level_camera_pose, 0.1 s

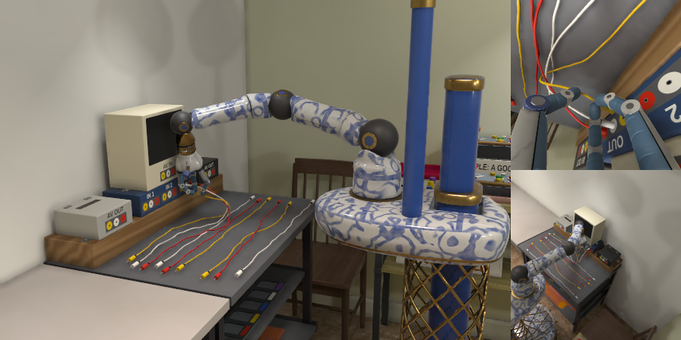R -217 513 1745, 7 96 26, -88 -6 46, 17, tips 0 -34 147, 8 2 145, -7 2 145. Base. Camera 608, 0 25 97, 100 2 0
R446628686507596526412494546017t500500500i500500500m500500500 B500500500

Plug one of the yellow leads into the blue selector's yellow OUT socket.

R447628686508596526412494546002t500500499i492499497m507500497
